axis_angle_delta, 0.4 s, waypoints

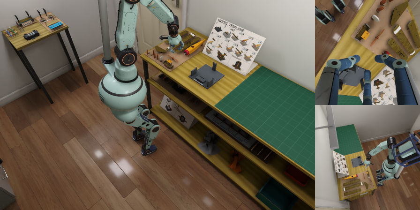R 356 19 998, 21 19 -96, 89 36 27, 41, tips 0 -29 147, 25 14 146, -25 14 146. Base. Camera -387 -1134 2016, 28 57 -77, 87 -49 -4

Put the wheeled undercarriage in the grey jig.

position: -2.0 5.3 -10.9; rotation: -0.52 0.38 0.76 26.1; gripper: 4.2; thumb: 0.0 0.0 0.0; index: 0.0 0.0 0.0; middle: 0.0 0.0 0.0
